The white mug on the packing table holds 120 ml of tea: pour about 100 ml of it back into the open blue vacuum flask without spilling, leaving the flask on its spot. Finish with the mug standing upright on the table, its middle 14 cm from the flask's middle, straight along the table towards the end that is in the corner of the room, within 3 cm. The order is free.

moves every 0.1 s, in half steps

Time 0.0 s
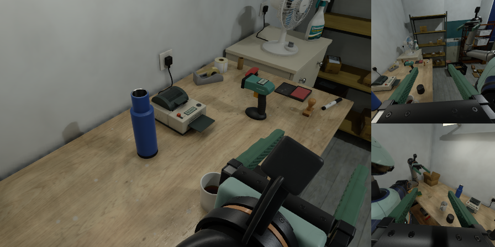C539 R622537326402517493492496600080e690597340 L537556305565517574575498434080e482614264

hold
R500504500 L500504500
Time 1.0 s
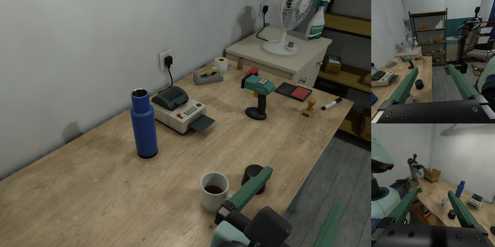C539 R622555326402517493492496600080e691614339 L537574304565517574575498434080e482631264

R500538500e500538500 L500538500e500538500
R500538500e500538500 L500538500e500538500
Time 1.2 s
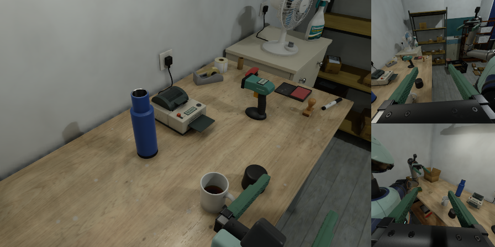C539 R622559326402517493492496600080e691619339 L537578304565517574575498434080e482636264

R500538500e500538500 L500538500e498538499
R500530500e499530502 L500530500e493528496
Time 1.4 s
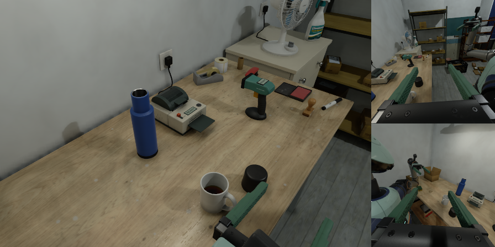C539 R622563326402517493492496600080e691623339 L537582305565517574575498434080e482640264

R500514500 L500514500e493512496
hold
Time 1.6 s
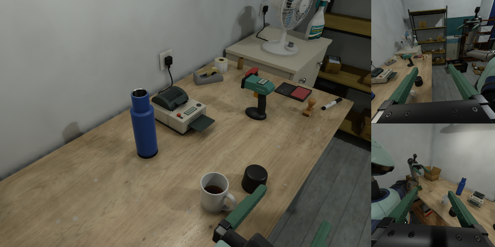C539 R622564326402517493492496600080e690625340 L537583305565517574575498434080e482641264

R500500500
hold
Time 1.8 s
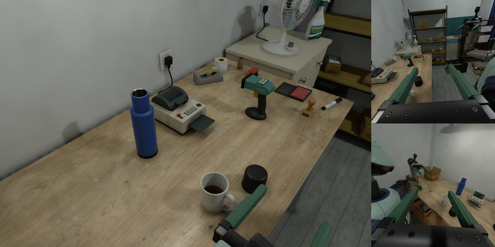C539 R622564326402517493492496600080e690624340 L537583304565517574575498434080e481641264

hold
L499506521500496500500
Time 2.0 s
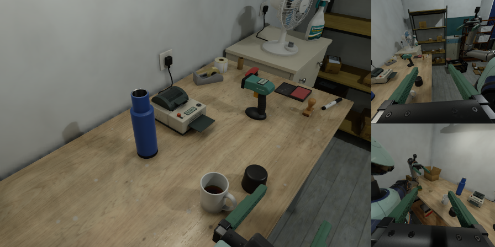C539 R622564326402517493492496600080e690625340 L537583305565517574576498435080e482641264

L496510545497492501500
L497514566493488500500
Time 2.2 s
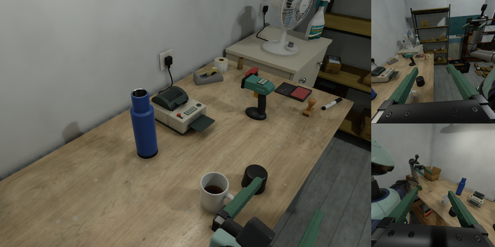C539 R622564326402517493492496600080e690625340 L537584311562519576578497437080e482642263

L498518581493482500500
L497522590491474499500
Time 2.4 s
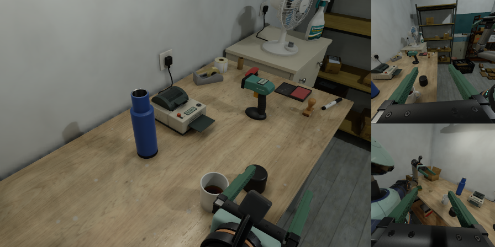C539 R622564326402517493492496600080e690625340 L537586320556521580582495444080e481641262

L495524593488468500500
L496524584487466499500
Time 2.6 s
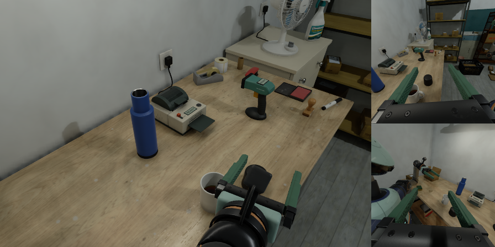C539 R622564326402517493492496600080e690625340 L536589331546526585589492454080e480637261

L497526573487466499500
L497526562487464499500
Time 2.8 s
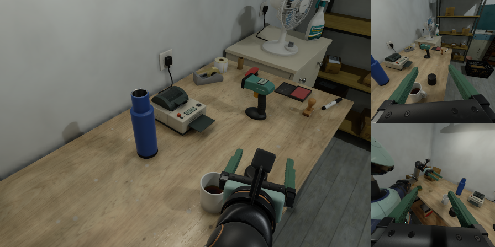C539 R622564326402517493492496600080e690625340 L536592338535531589594490467080e478630259

L497524555487464499500
L498524546487466499500
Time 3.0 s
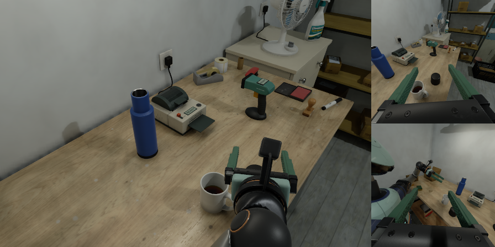C539 R622564326402517493492496600080e690625340 L535595344523535591597488480080e476621259

L498526541487466499500
L500526535488466500500
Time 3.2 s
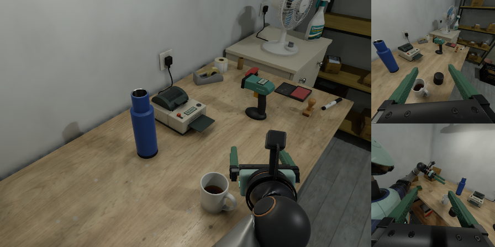C539 R622564326402517493492496600080e690625340 L535598348511540591599487494080e476610260

L500528531488466500500
L500530523487466499500
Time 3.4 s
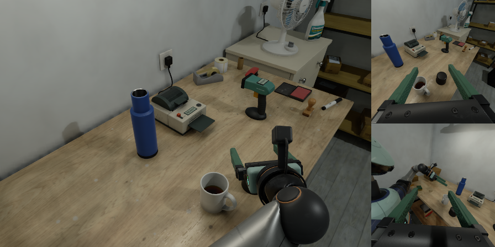C539 R622564326402517493492496600080e690625340 L535601351499544590599487507080e477598261

L499530521485466498500e531398533
L500532516487466499500
